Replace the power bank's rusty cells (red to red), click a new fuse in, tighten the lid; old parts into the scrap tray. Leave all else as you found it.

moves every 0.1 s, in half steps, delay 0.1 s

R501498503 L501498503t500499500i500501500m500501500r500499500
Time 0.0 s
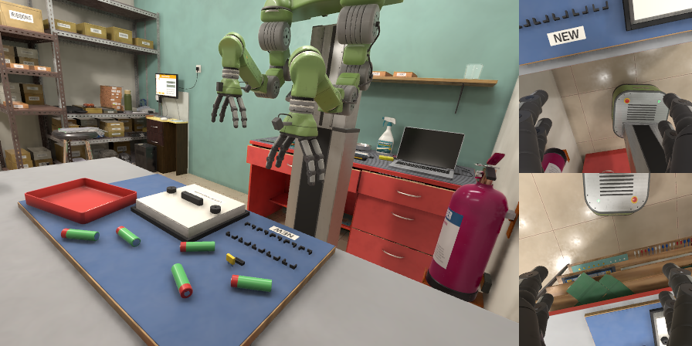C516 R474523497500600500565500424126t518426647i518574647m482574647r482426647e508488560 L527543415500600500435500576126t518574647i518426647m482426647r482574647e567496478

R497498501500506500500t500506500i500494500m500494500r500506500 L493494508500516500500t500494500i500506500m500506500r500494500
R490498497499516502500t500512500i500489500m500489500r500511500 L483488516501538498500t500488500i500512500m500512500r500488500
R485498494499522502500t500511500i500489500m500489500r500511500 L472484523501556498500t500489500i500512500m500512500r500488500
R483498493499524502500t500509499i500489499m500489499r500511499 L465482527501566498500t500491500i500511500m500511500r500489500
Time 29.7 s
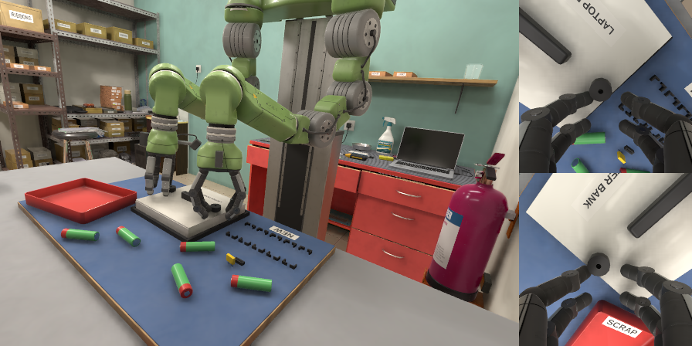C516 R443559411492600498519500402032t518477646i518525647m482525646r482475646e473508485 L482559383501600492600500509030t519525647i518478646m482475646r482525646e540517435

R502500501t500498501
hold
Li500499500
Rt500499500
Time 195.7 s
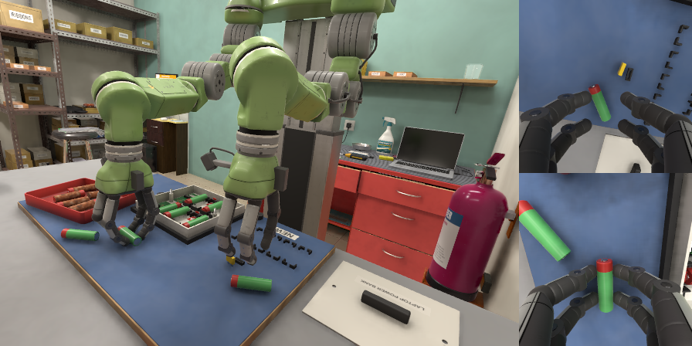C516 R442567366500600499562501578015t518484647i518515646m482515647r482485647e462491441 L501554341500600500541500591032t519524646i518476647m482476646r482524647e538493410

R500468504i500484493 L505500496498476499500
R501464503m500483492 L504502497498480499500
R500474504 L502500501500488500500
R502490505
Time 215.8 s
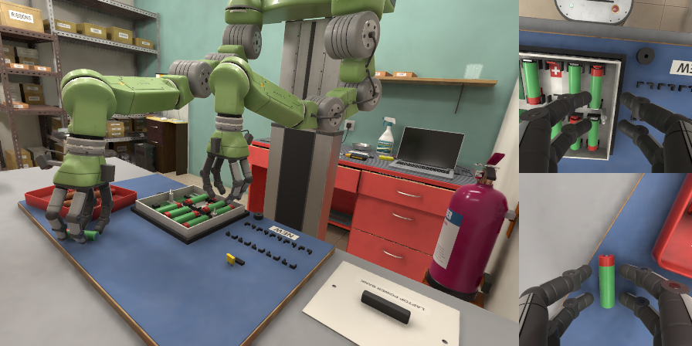C516 R421567363494599485504515599027t519479647i518522647m482522646r482479647e454491443 L486554393500600499585500447031t519524646i518476646m482476647r482523647e546506441

Rt500503499i500495498m500495499r500505498 L526498405494464503500
R501496503t500507496i500488494m500489495r500511494 L527498403492462502500
R501494503t500512494i500480490m500482491r500518491 L525500407492462502500
R501484503t500513494m500482491r500519491 L522498417490456501500
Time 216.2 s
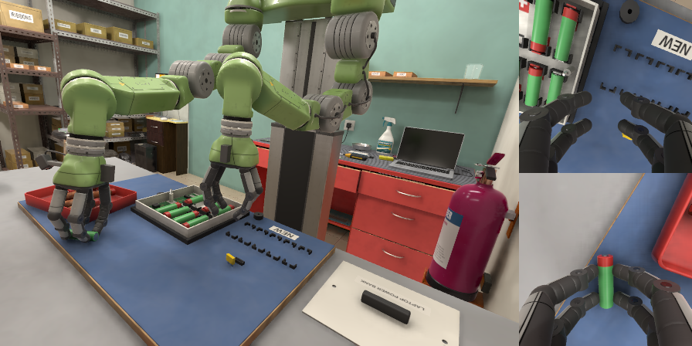C516 R421567363494599485504515599013t519486646i518515646m482515647r482485646e454491443 L491554372498600495596500471031t519524646i518476646m482476647r482523647e543505432

R503476504i500482492 L519498431488450501500
R503466504m500483493 L512498457488456501500
R502462505 L504498480491470500500
R502474505 L503498495496484500500
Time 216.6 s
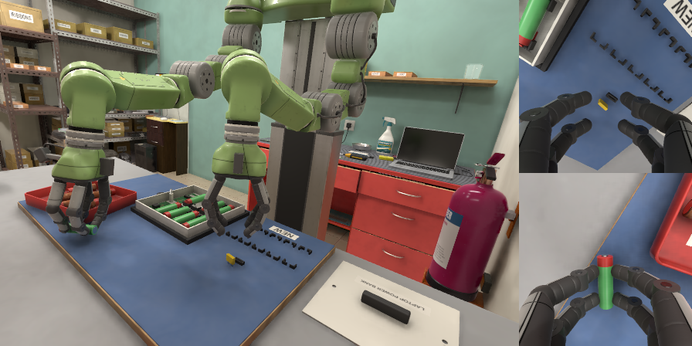C516 R421563363494599485504515599011t519486646i518514646m482514646r482486646e454491444 L495554356500599488600500504031t519524646i518476646m482476647r482524647e541504425

R500490504
hold
hold
hold
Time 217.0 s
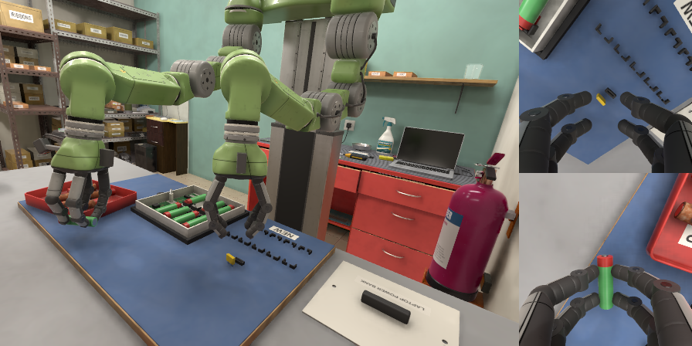C516 R421559363494599485504515599011t519486646i518514646m482514646r482486646e454490444 L495554356501599487599500511031t519524646i518476646m482476647r482524647e540504425

hold
hold
R502498505
hold
R500498504
